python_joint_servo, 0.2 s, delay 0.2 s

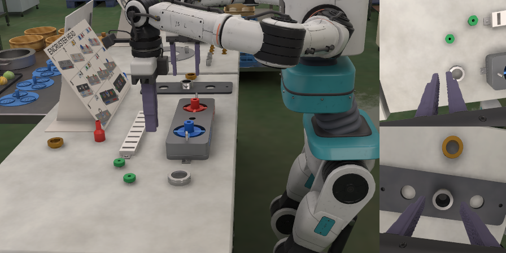R joints 82 60 -82 100 -94 92 -50, 464 -321 67, 0 0 -100, -100 1 0, 72. L joints 114 66 -104 93 100 -97 26, 461 400 174, 0 0 -100, 0 -100 0, 15. Torso joints 361. Base. Camera 249 1441 633, 11 -91 -41, -99 -10 -4
right.servo_j([1.434, 1.047, -1.425, 1.753, -1.633, 1.607, -0.865])
right.gripper.move(0.072)
left.servo_j([1.992, 1.144, -1.820, 1.617, 1.746, -1.695, 0.459])
left.gripper.move(0.015)
torso.move(0.361)
base.move(0.000, 0.000, 0.000)

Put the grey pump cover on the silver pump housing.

right.servo_j([1.389, 1.041, -1.488, 1.741, -1.674, 1.510, -0.865])
left.servo_j([1.991, 1.144, -1.820, 1.618, 1.745, -1.693, 0.459])
